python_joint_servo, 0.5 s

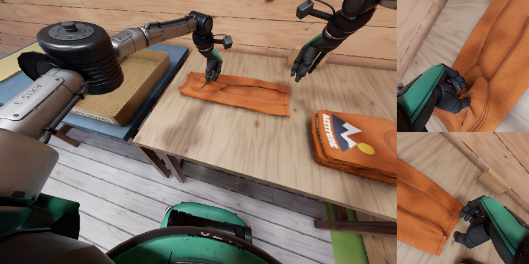R joints 121 40 -115 76 92 -65 43, 646 -234 920, -24 3 -97, 96 -12 -24, 34, tips 15 22 124, 22 71 125, 4 71 125, -13 72 122, -28 74 109. L joints 102 14 -100 46 96 -62 1, 683 78 845, -23 14 -96, -83 49 27, 21, tips 15 -29 125, 21 -65 125, 4 -65 126, -13 -66 122, -28 -68 109. Torso joints 187. Base. Head 11 46. Camera 161 16 1218, 53 14 -84, 20 -98 -4
right.servo_j([2.113, 0.701, -2.005, 1.328, 1.603, -1.134, 0.751])
right.gripper.move(0.034)
right.move_thumb(0.015, 0.022, 0.124)
right.move_index(0.022, 0.071, 0.125)
right.move_middle(0.004, 0.071, 0.125)
right.move_ring(-0.013, 0.072, 0.122)
right.move_little(-0.028, 0.074, 0.109)
left.servo_j([1.773, 0.244, -1.739, 0.811, 1.679, -1.080, 0.024])
left.gripper.move(0.021)
left.move_thumb(0.015, -0.029, 0.125)
left.move_index(0.021, -0.065, 0.125)
left.move_middle(0.004, -0.065, 0.126)
left.move_ring(-0.013, -0.066, 0.122)
left.move_little(-0.028, -0.068, 0.109)
torso.move(0.187)
base.move(0.000, 0.000, 0.000)
head.move(0.200, 0.801)

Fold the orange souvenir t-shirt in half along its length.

right.move_thumb(0.015, 0.023, 0.124)
right.move_index(0.021, 0.071, 0.125)
right.move_little(-0.028, 0.073, 0.109)
left.servo_j([1.752, 0.243, -1.715, 0.794, 1.655, -0.980, 0.011])
left.gripper.move(0.024)
left.move_thumb(0.015, -0.028, 0.125)
left.move_middle(0.004, -0.066, 0.126)
left.move_little(-0.028, -0.069, 0.109)
